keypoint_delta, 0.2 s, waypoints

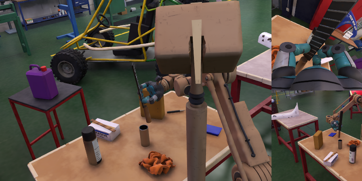R -42 617 1072, -87 18 -47, -47 0 88, 17, tips 0 -29 112, 12 7 102, -12 7 101. Camera 891, -5 47 88, 99 11 0

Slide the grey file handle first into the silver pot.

R490515500487474514502475488t500513489i497498499m501499500
